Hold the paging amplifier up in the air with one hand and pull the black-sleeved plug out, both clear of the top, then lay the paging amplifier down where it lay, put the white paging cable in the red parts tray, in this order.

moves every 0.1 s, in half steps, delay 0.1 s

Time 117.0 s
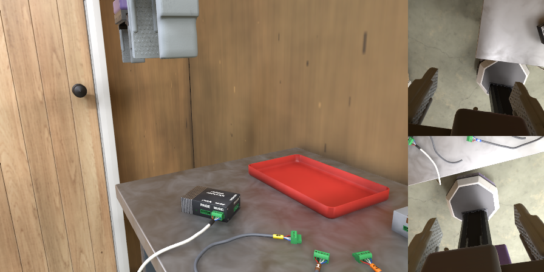C514 R491499327500600500540500408094e467458248 L461502435500600500540500408094e411454368

hold
L503506497499502498500
L509514489501508496500
L520532477499516490500e489496485
L530552461500526485500e474490483
L540570447500534479500e460484487
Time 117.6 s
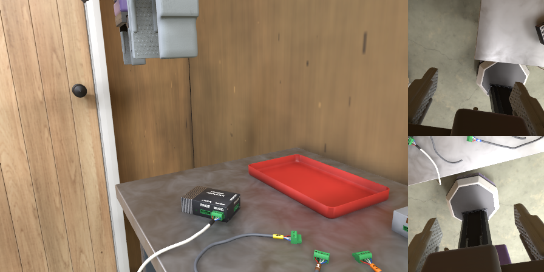C514 R491499327500600500540500408094e467459248 L462504434503600500536499407094e410453366

L548582439498540475500e457482491
L552586433500544473500e456480499
L553588430499546471500e466486500
L555590428499548471500e479492500
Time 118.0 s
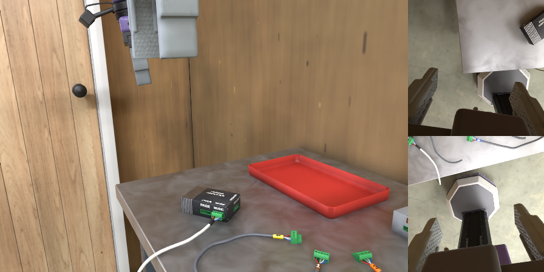C514 R491499327500600500540500408094e467458248 L469516425515599497516495401094e404451365

L555590428499548471500e490496501
L555590428499546471500
L553590429499546471500
L553590429499546471500
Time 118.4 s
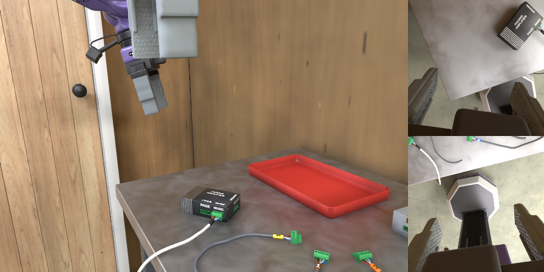C514 R491499327500600500540500408094e467458248 L476528415526596493494494400094e403450365

L553590429497546472500
L551588429497546472500e517506553
L550586432498544473500e522510562
L542574440499538477500
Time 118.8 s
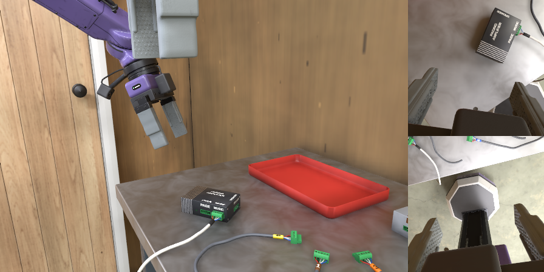C514 R491499327500600500540500408094e467458248 L485543403538591483467496406094e405451373

L533558454500530481500
L521538468
L512520484499510492500
hold
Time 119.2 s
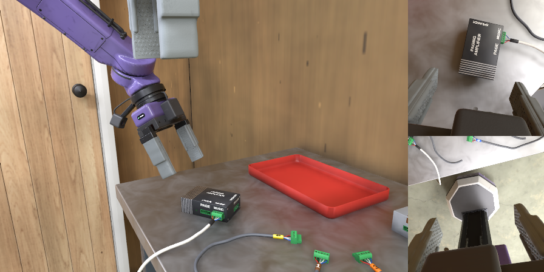C514 R491499327500600500540500408094e467459248 L490552396543587477452500412094e408452380

hold
hold
hold
L505508496
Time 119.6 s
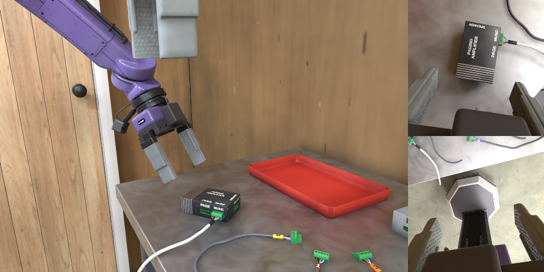C514 R491499327500600500540500408094e467459248 L490553396544587476451500413094e408452381

L514518491
L527536485
L538552480
L539558479
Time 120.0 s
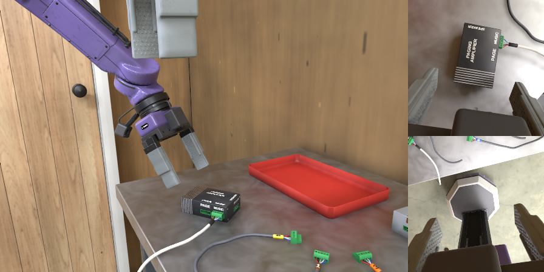C514 R491499327500600500540500408094e467458248 L493557394544587476451500413094e411454382

L536560480e549530514
L525550486e539526511
L515540489
L509524495
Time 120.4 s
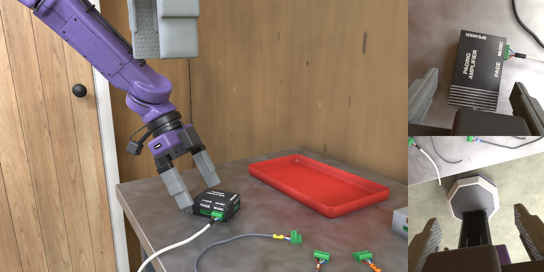C514 R491499327500600500540500408094e467459248 L498565392543587476451500413094e418459384

hold
L502504499
L500502500500498500460
L500500500500498500460
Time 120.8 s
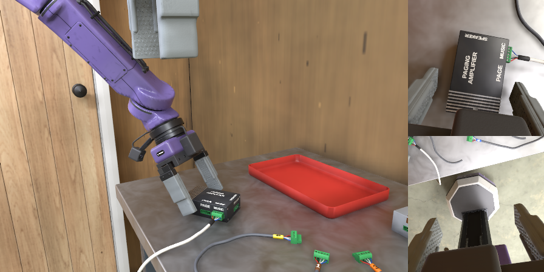C514 R491499327500600500540500408094e467459248 L499566391544587476451500413092e419459384

L500500500500500500460
L500500500500500500460
L500500500500500500490
L500500500500500500490
L500500500500500500490
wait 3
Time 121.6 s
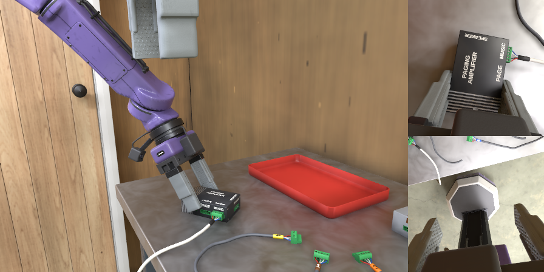C514 R491499327500600500540500408094e467459248 L499567391544587476452500412060e419459384

hold
R501504508503498497460 L500486500
R500512521506494492460e515510501 L500468500498502501500
R503524541512488486460e528520504 L502438499491504505500
R504536560516482478478e534522508 L502412499482510510500
R505544576523476472500 L503402501474514517500
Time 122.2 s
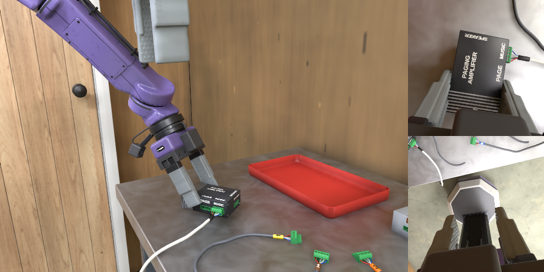C514 R492501330504600503543501410036e470460249 L499562391542587474451498413060e417458382

R507550588526474469500 L501404502469518520500
R505552595527472466500 L499416504466520524500
R506554597527472466500 L499428504466520524500
R506554597527470466500 L500444506470518518500
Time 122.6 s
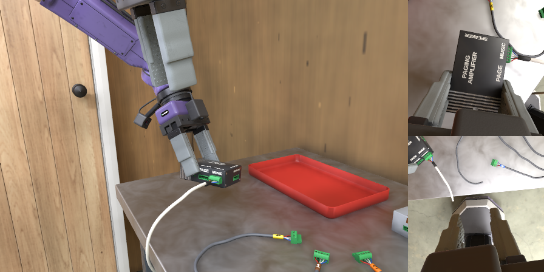C514 R493508343519597516554503416036e474463252 L499548391531585457445480419060e416458388

R506552597529470466500 L499460504477512514500
R506552597529470466500 L499476503486508509500
R505554595529470466500
R506560591527472466500
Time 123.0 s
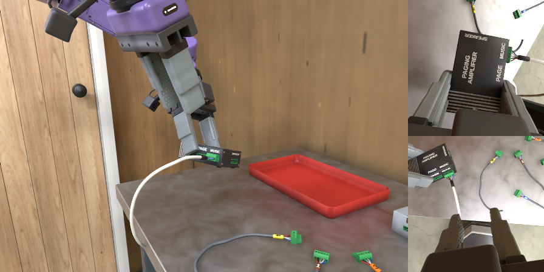C514 R494516357532589532567503426036e478466256 L499542392521582446441466426060e417461393

R509568581526474469500 L500496500
R510566564520478477500
R510556543515484482500
R505538523
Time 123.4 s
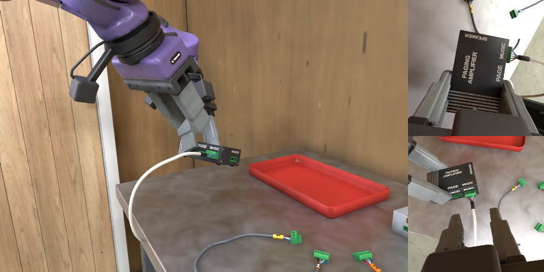C514 R496526369539579547576501435036e481469261 L499542392520581445441465427060e417461393

hold
hold
hold
hold
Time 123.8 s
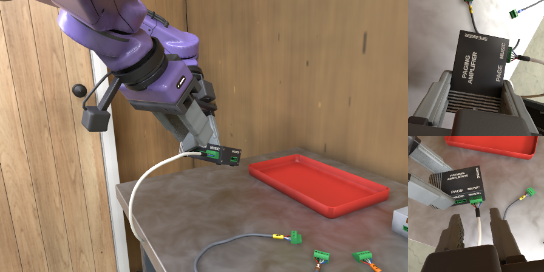C514 R496529371540577550578500437036e481470262 L499542392520581445441465427060e417461393

hold
R505500503 L500490500
R509500508 L500480500e495494491
R513498515 L500460500
R517496522497498499500 L500446500
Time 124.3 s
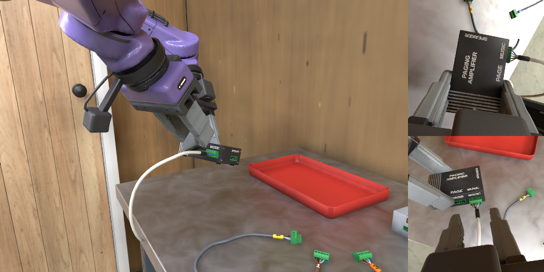C514 R497529372540577550578500437036e482470263 L499540392520581445441465427060e417460393

R518498524 L500444500
R518500524 L498452501
R515506520 L498470501
R513512515
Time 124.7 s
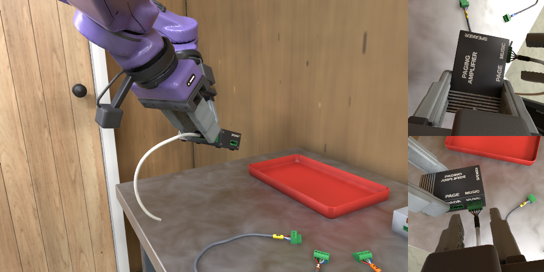C514 R500529375540577549578499438036e482471266 L499533392520581446441466427060e415459392

hold
R506508505
hold
hold
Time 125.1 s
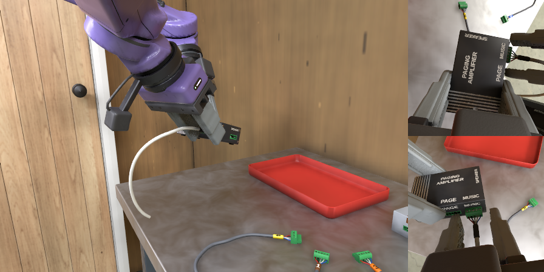C514 R501531377540577549578499438036e483472267 L499532392520581445441465427060e415459392

hold
R500498500500500500464
hold
hold
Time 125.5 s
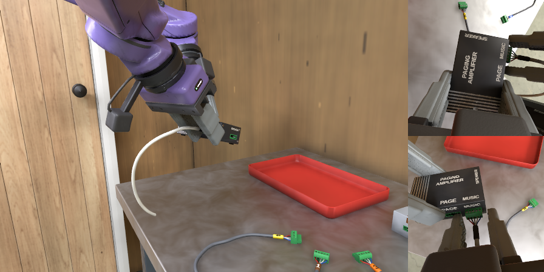C514 R502531377540577550578499438019e483472267 L499532392520581445441465427060e415459392

hold
hold
hold
R496498495
